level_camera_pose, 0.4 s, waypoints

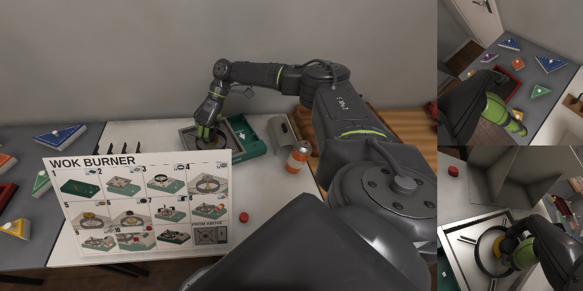R -27 522 473, -1 100 1, -58 0 -81, 35, tips 15 21 124, 24 71 125, 6 71 126, -10 40 66, -22 39 59. L -614 294 208, 35 91 21, 88 -25 -40, 96, tips 15 12 123, 21 -106 124, 4 -106 125, -13 -107 122, -28 -104 102. Base. Head -36 51. Camera 614, 0 78 63, 100 0 0
R493631368499600501442500419035t500500500i500500500m500500500r500500500l500500500 L347573302535591521588475460096t500500500i500500500m500500500r500500500l500500500 B500500500 E500500

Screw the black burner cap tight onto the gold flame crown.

R493631368499600501442501419015t502523494i499489498m500486496r500500497l501500497
